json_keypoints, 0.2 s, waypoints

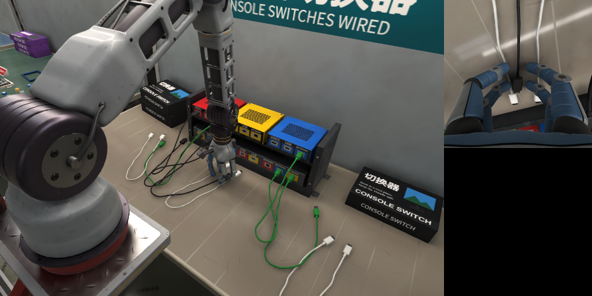R 666 31 823, 0 0 -100, 34 94 0, 27, tips 19 -22 147, 18 21 147, -18 21 147, -18 -21 147. Base. Camera 66 -386 1481, 66 46 -59, 58 -81 2
{"arm": {"points": [665.7, 30.9, 943.2, 657.6, 8.8, 823.2, 673.7, 53.0, 823.2], "thumb": [18.8, -21.5, 146.9], "index": [18.4, 21.4, 146.8], "middle": [-18.4, 21.3, 147.0], "ring": [-18.4, -21.3, 147.1]}, "base": [0.0, 0.0, 0.000]}

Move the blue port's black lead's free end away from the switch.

{"arm": {"points": [668.8, 39.3, 940.2, 660.4, 17.1, 820.2, 677.1, 61.6, 820.2], "thumb": [18.8, -21.6, 146.8], "index": [18.4, 21.9, 146.8], "middle": [-18.4, 21.0, 146.9], "ring": [-18.4, -20.9, 147.3]}}
